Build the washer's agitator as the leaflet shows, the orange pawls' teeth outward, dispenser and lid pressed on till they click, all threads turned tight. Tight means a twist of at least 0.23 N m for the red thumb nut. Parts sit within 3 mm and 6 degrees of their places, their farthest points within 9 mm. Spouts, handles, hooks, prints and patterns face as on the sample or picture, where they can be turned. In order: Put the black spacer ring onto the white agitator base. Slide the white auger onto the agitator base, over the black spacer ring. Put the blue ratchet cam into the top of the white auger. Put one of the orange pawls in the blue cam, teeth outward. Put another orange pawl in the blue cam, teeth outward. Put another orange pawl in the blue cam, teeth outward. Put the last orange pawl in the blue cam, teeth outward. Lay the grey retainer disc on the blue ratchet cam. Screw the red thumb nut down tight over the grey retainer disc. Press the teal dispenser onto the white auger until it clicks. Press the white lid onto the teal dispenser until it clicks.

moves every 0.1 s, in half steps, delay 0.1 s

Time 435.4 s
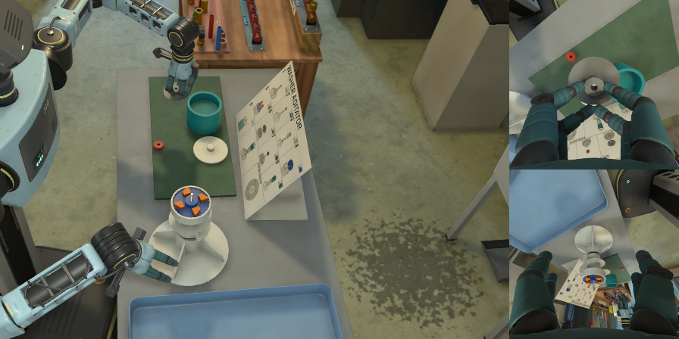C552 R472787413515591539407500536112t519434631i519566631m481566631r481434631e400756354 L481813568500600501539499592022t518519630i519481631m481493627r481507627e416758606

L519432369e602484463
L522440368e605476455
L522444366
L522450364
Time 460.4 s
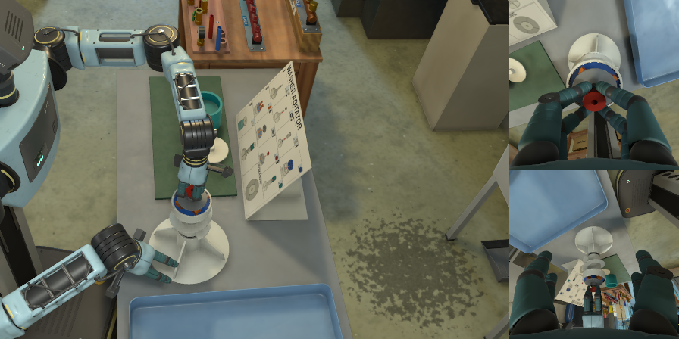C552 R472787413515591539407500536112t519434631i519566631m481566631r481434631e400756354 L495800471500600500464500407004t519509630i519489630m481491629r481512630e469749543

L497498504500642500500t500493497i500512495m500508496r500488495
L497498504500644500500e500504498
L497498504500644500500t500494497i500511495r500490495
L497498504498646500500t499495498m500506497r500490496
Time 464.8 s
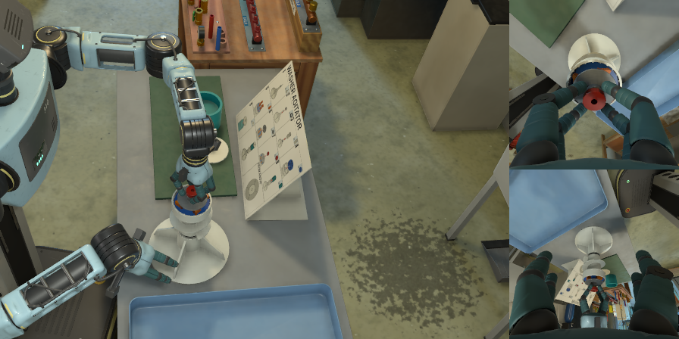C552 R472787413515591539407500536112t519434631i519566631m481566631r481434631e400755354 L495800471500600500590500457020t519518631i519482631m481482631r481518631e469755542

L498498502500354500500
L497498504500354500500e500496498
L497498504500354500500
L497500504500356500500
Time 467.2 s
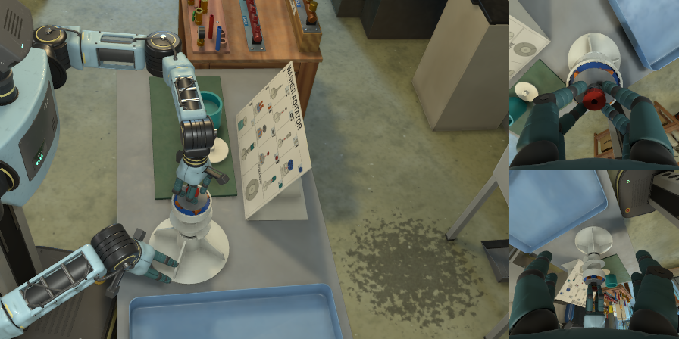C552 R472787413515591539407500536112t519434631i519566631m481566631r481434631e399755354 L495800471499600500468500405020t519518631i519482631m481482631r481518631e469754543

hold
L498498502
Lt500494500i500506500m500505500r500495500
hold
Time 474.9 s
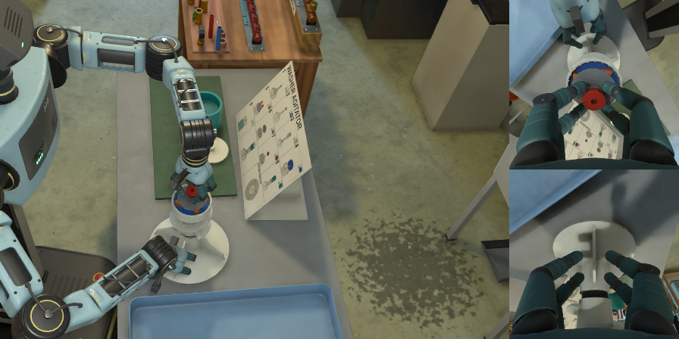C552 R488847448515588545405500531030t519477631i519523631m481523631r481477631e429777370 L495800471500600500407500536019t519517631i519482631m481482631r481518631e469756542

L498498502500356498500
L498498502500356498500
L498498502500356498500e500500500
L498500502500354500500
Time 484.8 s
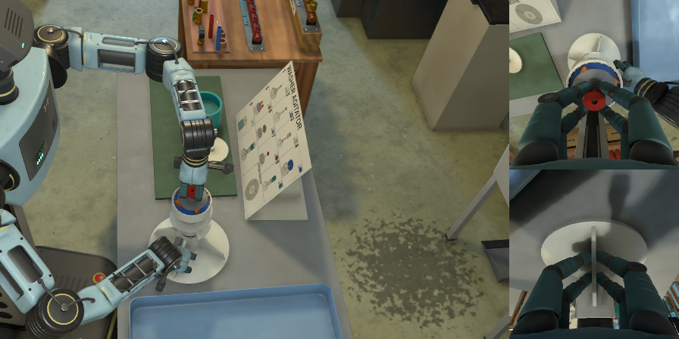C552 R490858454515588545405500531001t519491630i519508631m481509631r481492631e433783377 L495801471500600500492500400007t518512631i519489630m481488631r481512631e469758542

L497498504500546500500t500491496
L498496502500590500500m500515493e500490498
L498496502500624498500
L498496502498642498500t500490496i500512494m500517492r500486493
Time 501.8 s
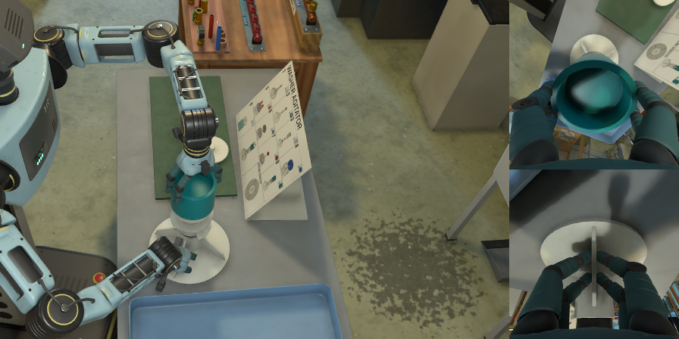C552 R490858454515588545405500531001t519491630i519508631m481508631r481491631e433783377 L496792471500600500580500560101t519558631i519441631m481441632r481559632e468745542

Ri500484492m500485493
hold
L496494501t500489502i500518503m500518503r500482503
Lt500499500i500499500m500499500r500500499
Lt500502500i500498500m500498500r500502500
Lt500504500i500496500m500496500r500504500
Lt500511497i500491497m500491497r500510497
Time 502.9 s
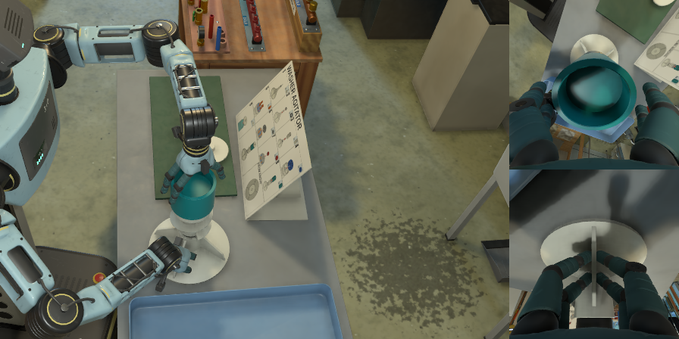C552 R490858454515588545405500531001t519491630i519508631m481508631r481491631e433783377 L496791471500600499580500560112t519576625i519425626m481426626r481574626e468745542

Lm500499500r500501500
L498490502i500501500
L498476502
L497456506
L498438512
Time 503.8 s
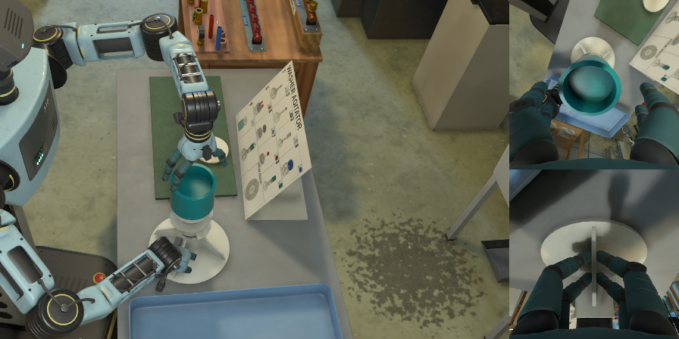C552 R490858454515588545405500531001t519491630i519508631m481508631r481491631e433783377 L497779476500600499580500560112t518565630i519434630m481434630r481566630e467740548

L516500635t500486501i500515501m500514501r500485501e478508606
L518520640i500514501m500512500e472518607
L518536638t500489500i500512500m500511500r500488500
L516548635t500489500i500512500m500511500r500489500
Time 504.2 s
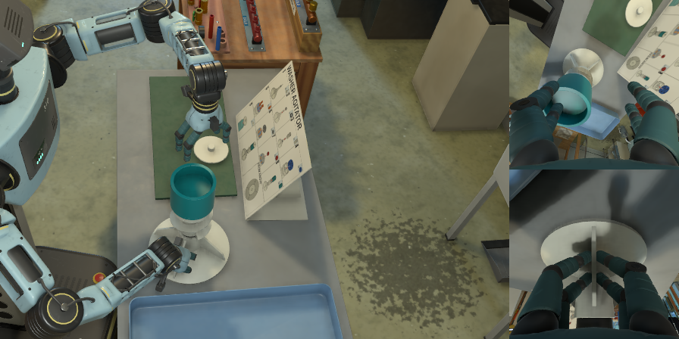C552 R490858454515588545405500531001t519491630i519508631m481508631r481491631e433783377 L500779497501600499580500560087t518551631i519448631m481448631r481552631e463742565

L515558631t500489500i500512500m500512500r500488500
L515566627t500489500i500512500m500511500r500488500
L514574623t500489500i500512500m500511500r500489500
L515582617t500489500i500512500m500512500r500488500
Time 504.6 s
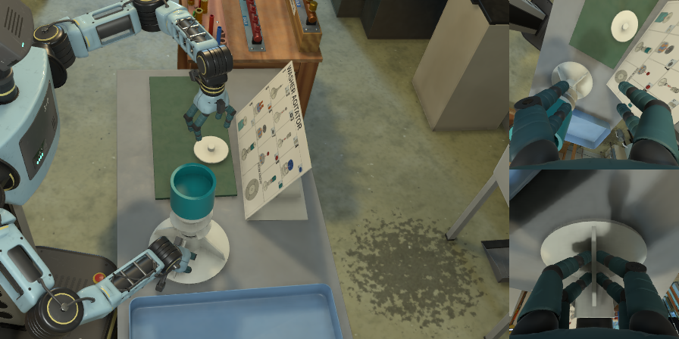C552 R490858454515588545405500531001t519491630i519508631m481508631r481491631e433783377 L503788518500600499580500560061t518538631i519461631m481460631r481540631e455748580

L512590610t500495500i500505500m500511500r500490500
L513598603502500500500t500495500i500505500m500505500r500495500e459532547
L511604596t500498500e462530539
L510610588t500493498i500510498m500508498r500492498e468526532
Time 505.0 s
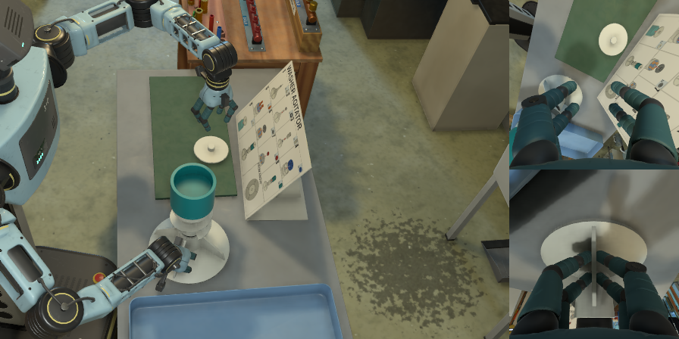C552 R490858454515588545405500531001t519491630i519508631m481508631r481491631e433782377 L506803536500600499580501560045t518530631i519469631m481470631r481530631e448754589

L508616580t500499500i500501500m500501500r500499500e475530523
L507622571i500501500m500501500r500499500
L506626561
L505632551t500501500
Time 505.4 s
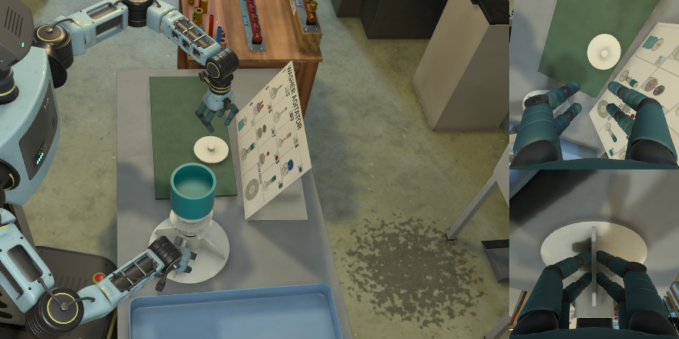C552 R490858454515588545405500531001t519491630i519508631m481508631r481491631e433783377 L507822549499600500580501560039t518528631i519473631m481472631r481528631e444759592

L503634539
L502634529
L500618518
L499596510
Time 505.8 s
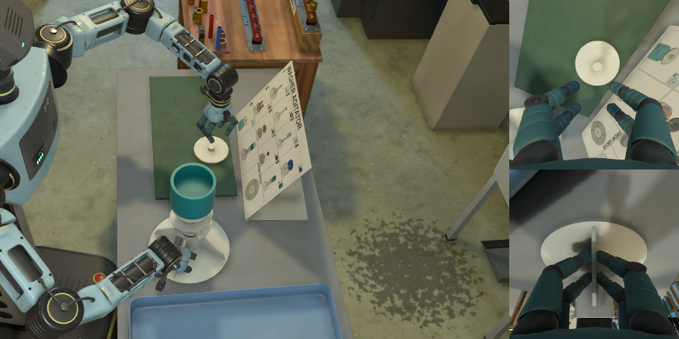C552 R490858454515588545405500531001t519491630i519508631m481508631r481491631e433783377 L508844556499600500580501560040t518528631i519472631m481472631r481528631e445766591

L497564504
hold
hold
L498502498
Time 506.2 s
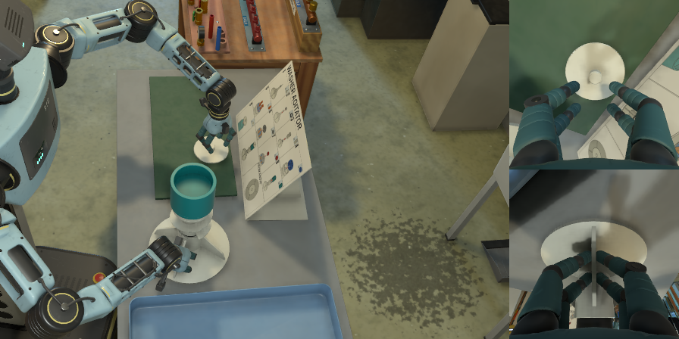C552 R490858454515588545405500531001t519491630i519508631m481508631r481491631e433783377 L508854557500600500580500560040t518528631i519472631m481472631r481528631e446769589

hold
hold
L498510500
L498522500
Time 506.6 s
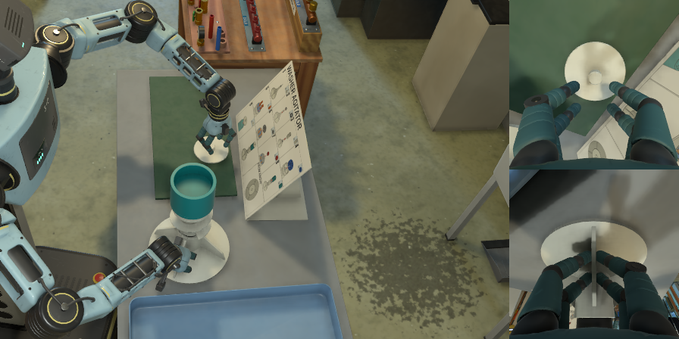C552 R490858454515588545405500531001t519491630i519508631m481508631r481491631e433783377 L509855556500600500580500560040t518528631i519472631m481472631r481528631e446770589

L498534500
L500536500
L500534500
L498530500
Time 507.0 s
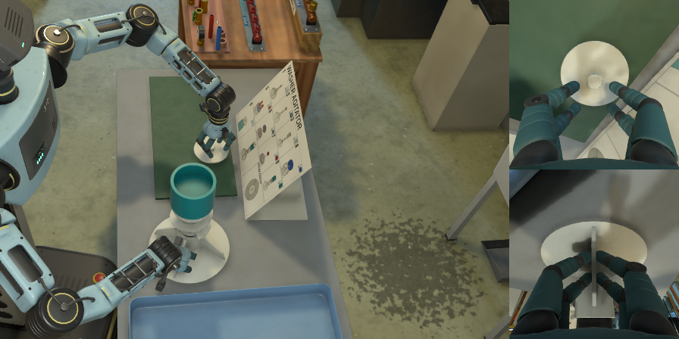C552 R490858454515588545405500531001t519491630i519508631m481508631r481491631e433783377 L509861557500600500580500560040t518528631i519472631m481472631r481528631e447772588

L498520500502500498500
hold
hold
L496500499500500500500t500494500i500506500m500506500r500494500
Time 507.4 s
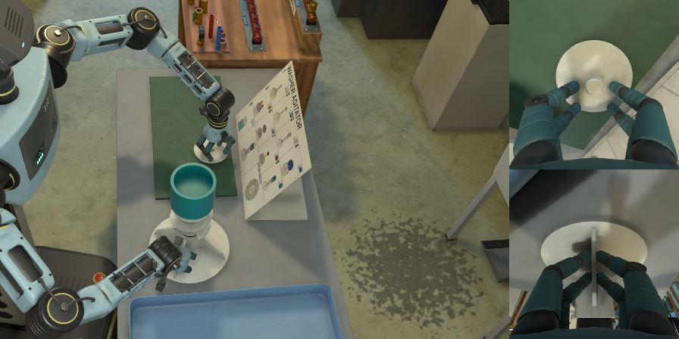C552 R490858454515588545405500531001t519491630i519508631m481508631r481491631e433783377 L509863557500600501580499560040t518528631i519472631m481472631r481528631e447773587

Lt500488500i500512500m500512500r500488500
Lt500488500i500512500m500512500r500488500
L498500500t500497499i500504499m500505499r500496499
Lt500493497i500511496m500512496r500489496
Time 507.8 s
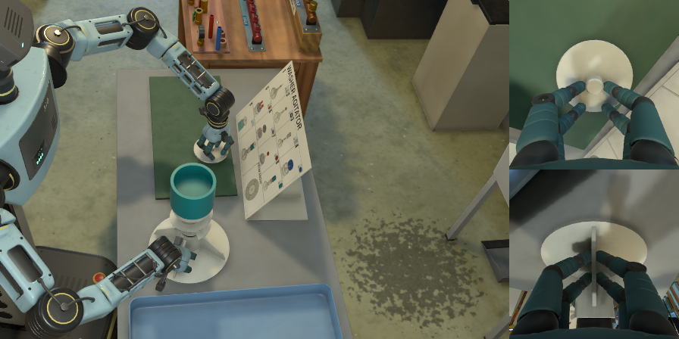C552 R490858454515588545405500531001t519491630i519508631m481508631r481491631e433783377 L509863557500600500580500560021t518519631i519481631m481482631r481517631e447773587

Lt500487494i500521490m500520491r500480491
Lt500484493i500525488m500523488r500477488
Lm500516491r500484491
Lt500482493i500527488m500514493r500486493
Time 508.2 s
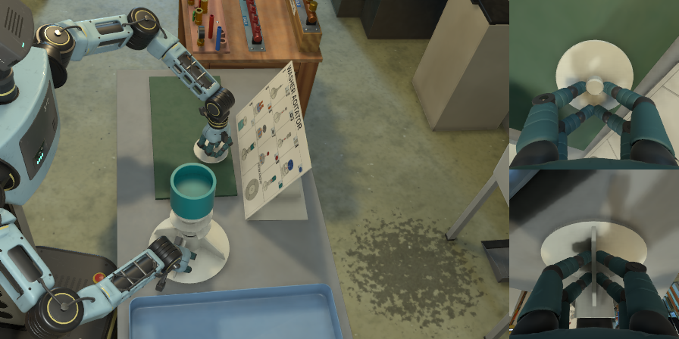C552 R490858454515588545405500531001t519491630i519508631m481508631r481491631e433783377 L509863557500600500580500560018t518517630i519483630m481494626r481505626e447773587

Li500527487
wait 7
L498482500e500488502
L498462500e501476506
L498428498e494466515
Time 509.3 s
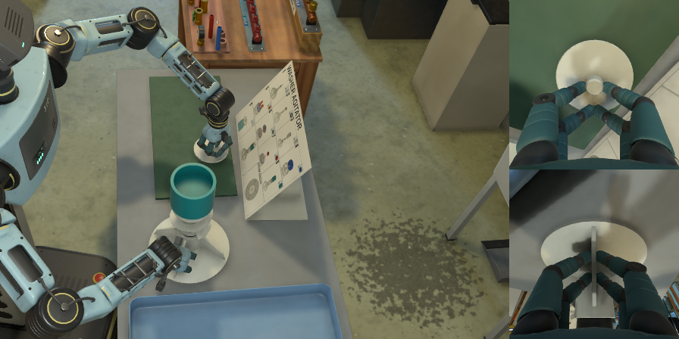C552 R490858454515588545405500531001t519491630i519508631m481508631r481492631e433783377 L509861557500600500580500560018t518517630i519483630m481494626r481505626e447772587

L497398492
L496376483
L495364473
L493362463
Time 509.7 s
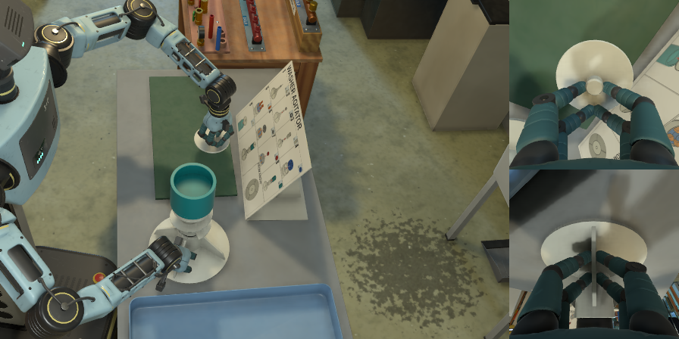C552 R490858454515588545405500531001t519491630i519508631m481508631r481491631e433783377 L508844555501600500580499560018t518517630i519483630m481494626r481505626e445765591

L492362455
L491364444
L490368436500500502500e520460487
L490372426
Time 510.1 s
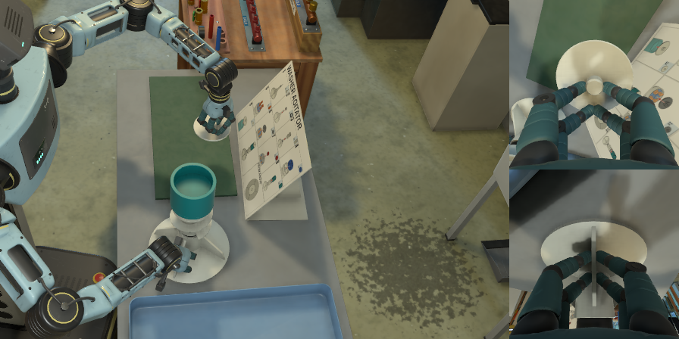C552 R490858454515588545405500531001t519491630i519508631m481508631r481491631e433783377 L507823547501600500580499560018t518517630i519483630m481494626r481505626e445759591

L489378418
L488384410
L487388403
L485394397
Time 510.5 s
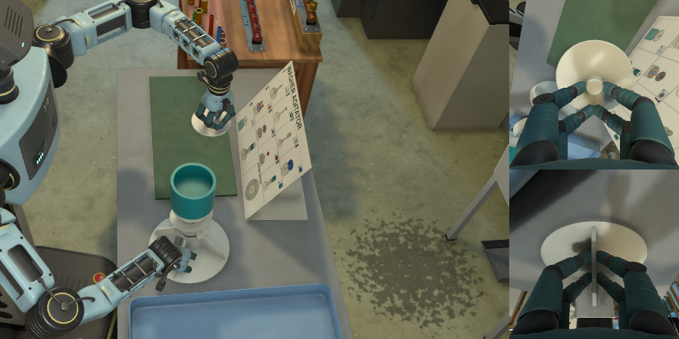C552 R490858454515588545405500531001t519491630i519508631m481508631r481492631e433783377 L506804533500600500580500560018t518517630i519483630m481494626r481505626e451754586

L486400393e547458438
L485408387
L483414383
L482420379
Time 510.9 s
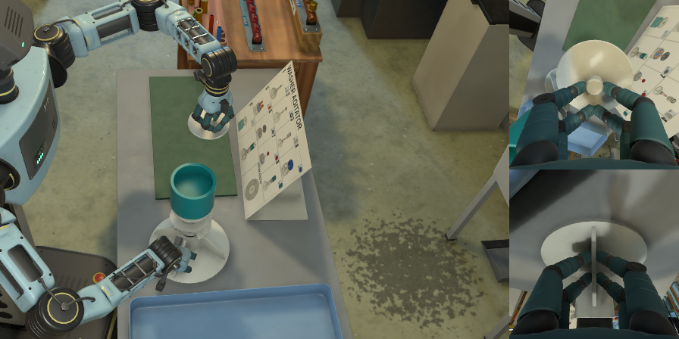C552 R490858454515588545405500531001t519491630i519508631m481508631r481492631e433783377 L504789516500600500580500560018t518517630i519483630m481494626r481505626e458747575

L482426377
L483436373e536462396
L481444368e531464389
Ri500485493m500484492 L480456364e523468384
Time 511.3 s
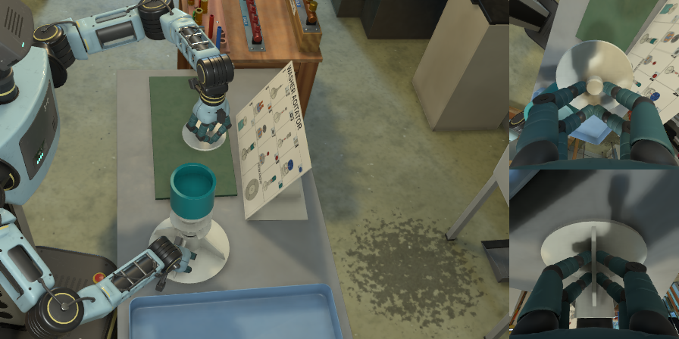C552 R490858454515588545405500531001t519491630i519508631m481508631r481492631e433783377 L502778496499600501580500560018t518517630i519483630m481494626r481505626e464741559

L480470362498500500500e518476379
L481492370e511488386
L483514385e508500396
L487532416e504510428
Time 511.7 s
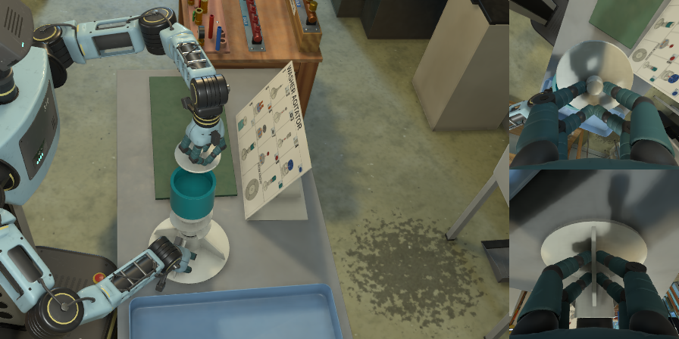C552 R490858454515588545405500531001t519491630i519508631m481508631r481492631e433783377 L499775474499600500580501560018t518517630i519483630m481494626r481505626e467738541

L493540449
L495532475
hold
hold
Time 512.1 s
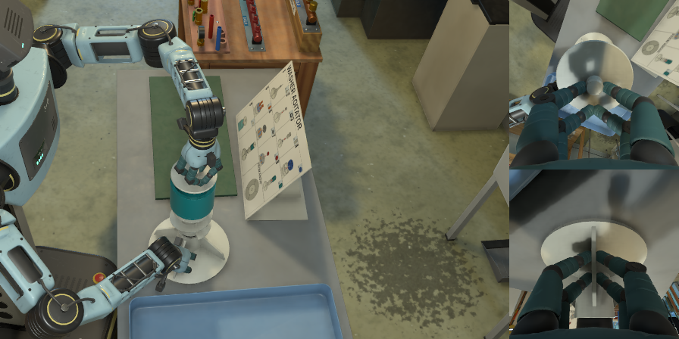C552 R490858454515588545405500531001t519491630i519508631m481508631r481492631e433783377 L498780467499600500580501560018t518517630i519483630m481494626r481505626e467740536

L498502502
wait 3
L497498504
L497500506
hold
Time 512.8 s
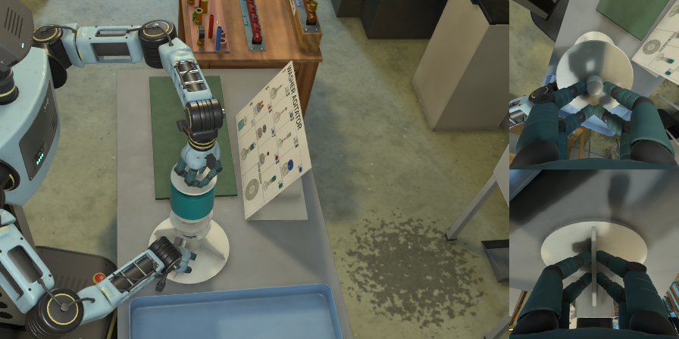C552 R490858454515588545405500531001t519491630i519508631m481508631r481492631e433783377 L498781467499600500580501560018t518517630i519483630m481494626r481505626e467740536

hold
L497498504
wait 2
L498506502
L496514499
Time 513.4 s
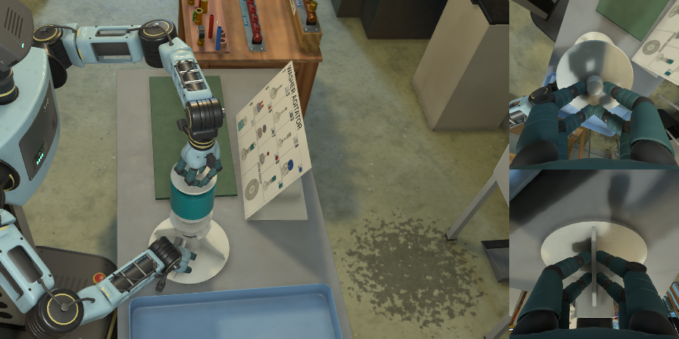C552 R490858454515588545405500531001t519491630i519508631m481508631r481491631e433783377 L498781468499600500580501560018t518517630i519483630m481494626r481505626e467740536

L496520499500500502500
L498520500
L498518500
L498518502
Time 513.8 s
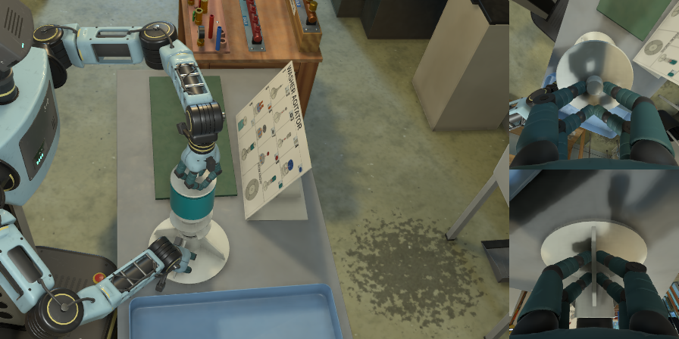C552 R490858454515588545405500531001t519491630i519508631m481508631r481491631e433783377 L498784467499600500580501560018t518517630i519483630m481494626r481505626e468742536

L498520502t500483494i500528486
L497522504
L498528502
L498532502t500482493i500527487
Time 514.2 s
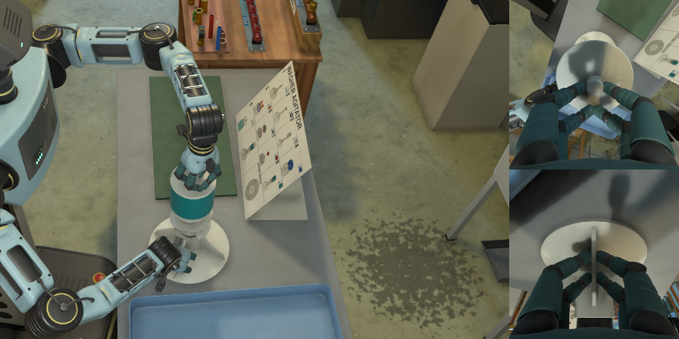C552 R490858454515588545405500531001t519491630i519508631m481508631r481491631e433783377 L498785467499600500580501560017t518517630i519484630m481494626r481505626e468742536

L500532502
hold
hold
L500522502
L500512502
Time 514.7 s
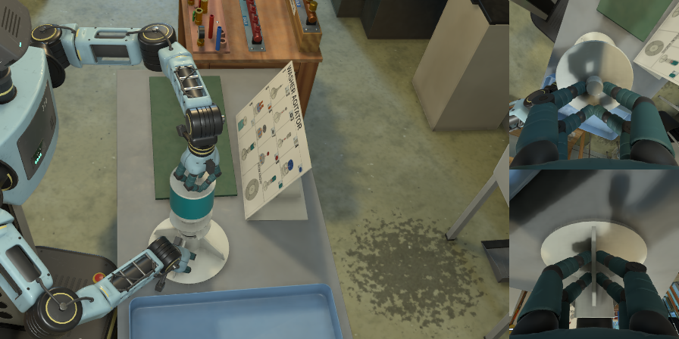C552 R490858454515588545405500531001t519491630i519508631m481508631r481491631e433783377 L498785467498600501580501560017t518517629i519483630m481494626r481505626e468743535

L500502502
L499494504
L497492504
hold
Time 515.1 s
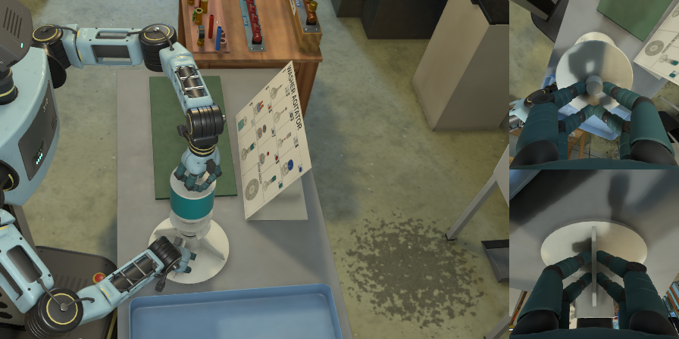C552 R490858454515588545405500531001t519491630i519508631m481508631r481492631e433783377 L498785467498600500580501560018t518516630i519483630m481494626r481505626e468743536

hold
hold
Rt500506497i500489495m500488494r500514493 L496496501t500487495i500522491m500511495r500489495
Rt500502499i500496498m500496498r500505498 Lt500495498i500508497m500504498r500496498
Rt500499500i500501500m500501500r500499500 Lt500501500i500499500m500499500r500501500
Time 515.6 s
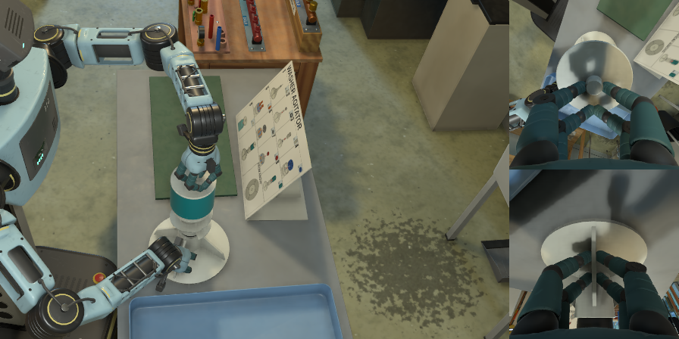C552 R490858454515588545405500531002t519491630i519509631m481509631r481491631e433783377 L498785467499600499580502560019t518517630i519482631m481494627r481506627e468743536

Rt500497500i500503500m500503500r500497500 Lt500503500i500497500m500497500r500503500
Rt500495500i500505500m500505500r500495500 Lt500505500i500495500m500495500r500505500
Rt500486500i500514499m500515499r500485499 Lt500511500i500489499m500485502r500515502
Rt500489501i500512500m500512500r500488500 Lt500509500i500492500m500484503r500517503
Lt500505500m500485503r500515503
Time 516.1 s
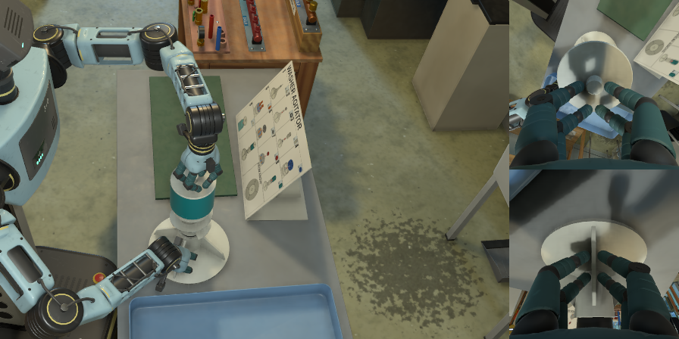C552 R490858454515588545405500531020t519481631i519517631m481518631r481482631e433783377 L498784467499600500580501560034t518526630i519475631m481485628r481514628e468742536

Rr500497500 Lr500510502
Ri500501500 Lt500499501m500495502
R498496500 L498496502m500497501r500503501
R497484494 L498480502
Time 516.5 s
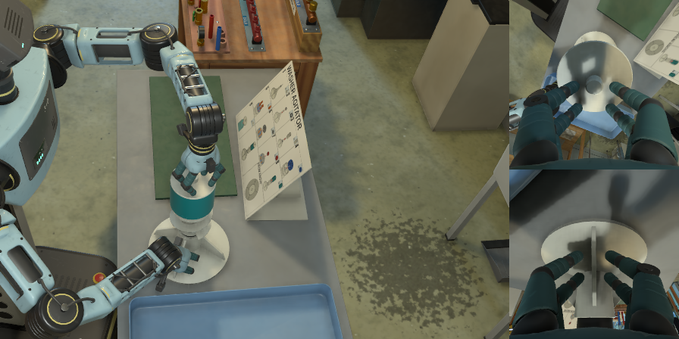C552 R490858454515588545405500531030t519477631i519523631m481523631r481477631e433783377 L498784467498600500580501560040t518528631i519472631m481474631r481527630e468743536

R494466485 L496462503
R488438472 L487442510e494470503
R485410462 L471434520e494468515
R483390457 L444444541e493472550
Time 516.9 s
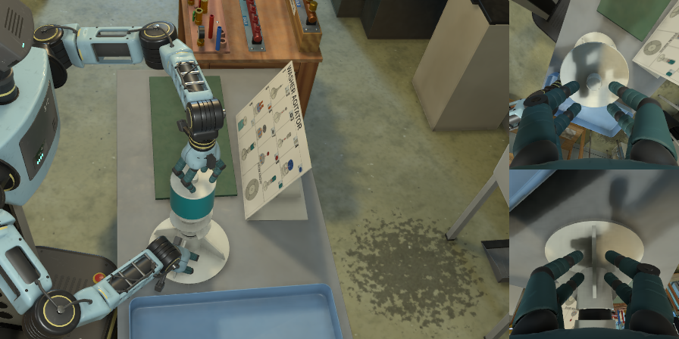C552 R489852451515588545405500531030t519477631i519523631m481523631r481477631e430779372 L498778468498600500580502560039t518528631i519472631m481473631r481528631e467739537

R483384461 L419464560
R488400472 L401480576
R492422483 L394490581500500500500e481484600
R495452491 L408496572e477478586
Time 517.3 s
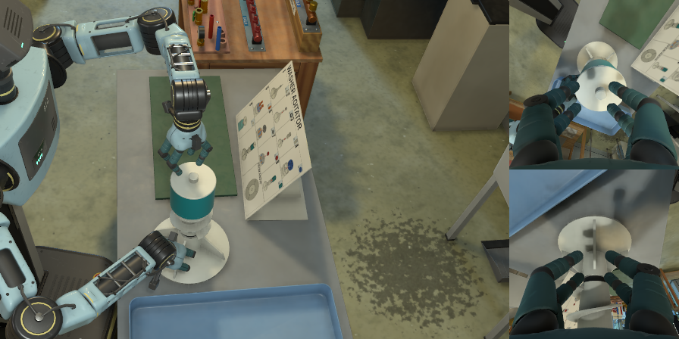C552 R487835445515588545405501532030t519477631i519523631m481523631r481477631e425771366 L485772476500600499580501560039t518528631i519472631m481473631r481528631e466737550

L428498555
L453498534
hold
hold
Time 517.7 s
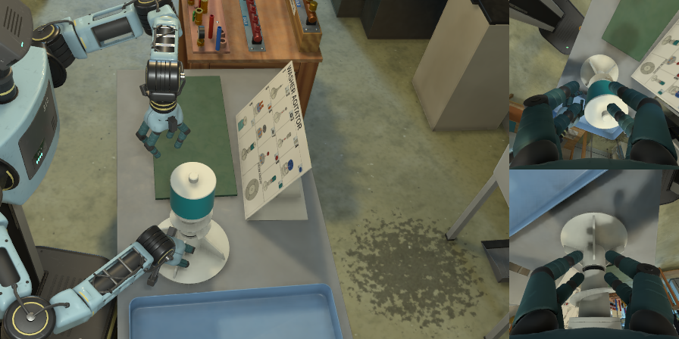C552 R486830444515588545405500531030t519477631i519523631m481523631r481477631e425770366 L475772485500600499580501560039t518528631i519472631m481473631r481528631e463734559

hold
hold
R498498502
hold
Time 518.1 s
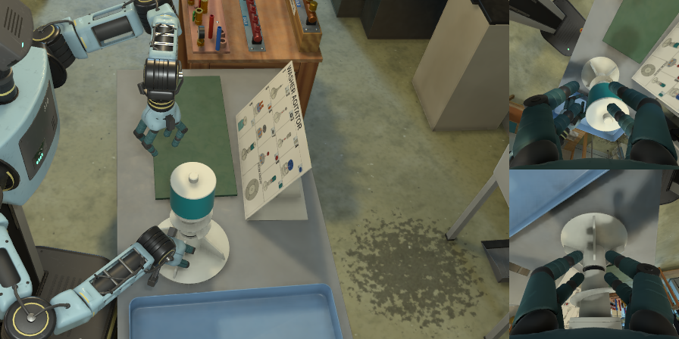C552 R487830444515588545405500531030t519477631i519523631m481523631r481477631e425770366 L474772485499600499580501560039t518528631i519472631m481473631r481528631e463734559

hold
hold
hold
L498500502
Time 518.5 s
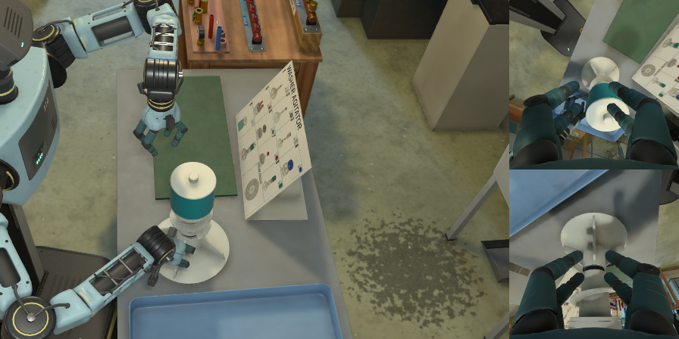C552 R487830444515588545405500531030t519477631i519523631m481523631r481477631e425770366 L474772485499600499580501560039t518528631i519472631m481473631r481528631e463734559

hold
hold
hold
hold
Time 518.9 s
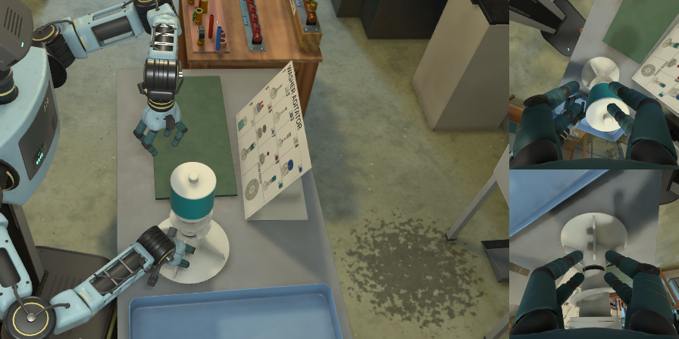C552 R487830444515588545405500531030t519477631i519523631m481523631r481477631e425770366 L474772485499600499580501560039t518528631i519472631m481473631r481528631e463734559

done
